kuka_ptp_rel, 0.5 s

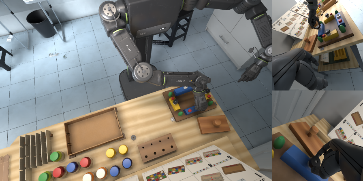R joints 63 -7 -89 66 27 -74 80, 544 144 38, 0 0 -100, 100 3 0, 12, tips 9 23 104, 14 57 104, 6 38 53, -9 36 47, -18 35 43. L joints 79 76 -104 72 136 -56 -85, 473 466 76, 0 0 -100, -51 86 0, 26, tips 13 -12 105, 13 -65 105, 5 -37 62, -8 -33 55, -18 -33 50. Torso joints 676. Base. Camera 695 -289 845, -42 14 -90, 33 94 -1

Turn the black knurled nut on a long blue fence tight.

R: PTP_REL {A1 0.01, A2 0.04, A3 -0.01, A4 0.10, A5 -0.01, A6 -0.05, A7 0.04}
R: GRIP(22.0)
R: SET_thumb({thumb_x -2.1, thumb_y -17.8, thumb_z 2.3})
R: SET_index({index_x -0.8, index_y 15.4, index_z 2.8})
R: SET_middle({middle_x 0.0, middle_y -0.5, middle_z 2.0})
L: PTP_REL {A1 0.03, A2 0.06, A3 0.00, A4 0.10, A5 -0.04, A6 0.02, A7 0.04}
